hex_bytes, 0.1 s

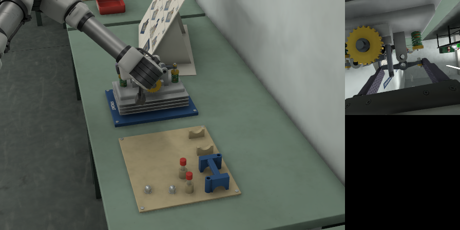R -114 702 1346, -20 34 92, -97 9 -24, 90. Base. Camera 1695, 0 55 84, 100 1 0

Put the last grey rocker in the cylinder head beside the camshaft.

833805813800800800454800800800
